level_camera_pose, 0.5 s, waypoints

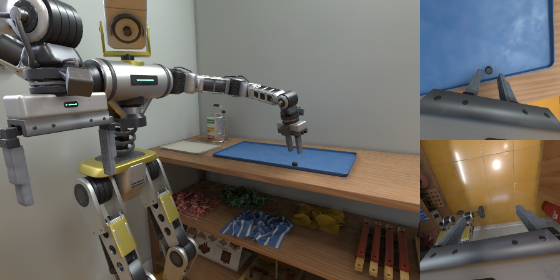R -201 120 335, 0 100 0, -52 0 -85, 110. L 337 255 976, 21 97 12, 49 0 -87, 35. Base. Camera 332, -1 20 98, 100 4 0
R450530334500600500448500415110 L584564494521597512549500413035 B500500500

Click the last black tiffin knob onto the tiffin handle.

L584578494521597512549500413035
